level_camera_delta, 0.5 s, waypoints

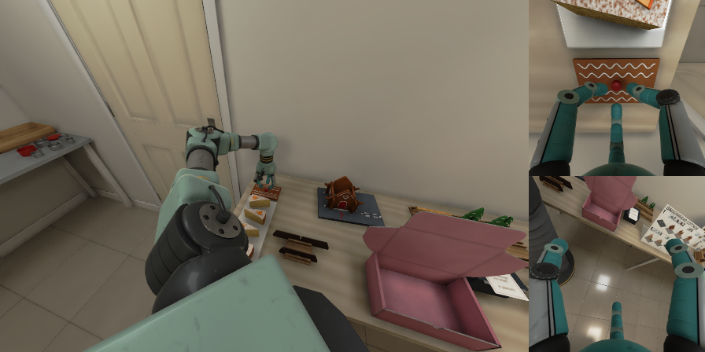R 375 195 -338, 30 65 70, 92 0 -39, 142, tips 0 -82 147, 71 41 147, -71 41 147. L 9 599 644, 0 100 0, -98 0 -22, 32, tips 0 24 147, 20 -12 146, -20 -12 147. Base. Head 62 40. Camera 1448, 0 64 76, 100 0 0

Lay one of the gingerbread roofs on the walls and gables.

R500500500500500500500 L500530497500500500501i499500500m500500500 B500500500
